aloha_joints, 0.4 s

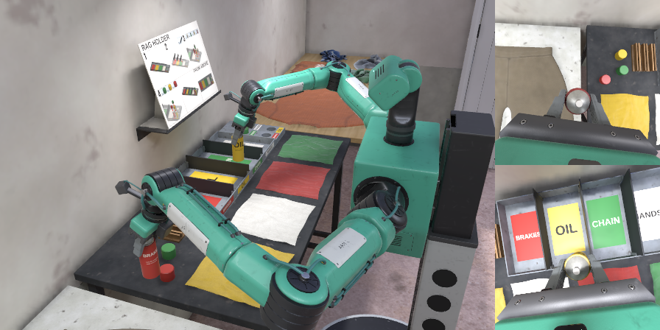R joints 111 49 -104 102 -92 77 -127, 651 -260 197, 35 -1 -94, 1 -100 1, 44. L joints 129 76 -113 103 95 -79 18, 585 475 250, 41 -8 -91, -17 -99 1, 44. Torso joints 553. Base. Camera 25 1187 922, 33 -82 -47, -93 -36 -3
[2.247, 1.321, -1.970, 1.802, 1.665, -1.373, 0.306, 0.40, 1.945, 0.860, -1.809, 1.787, -1.611, 1.350, -2.219, 0.40, 0.553, 0.000, 0.000, 0.000]

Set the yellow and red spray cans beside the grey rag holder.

[2.249, 1.318, -1.969, 1.805, 1.664, -1.375, 0.311, 0.37, 1.945, 0.865, -1.808, 1.788, -1.611, 1.349, -2.222, 0.37, 0.553, 0.000, -0.060, 0.000]
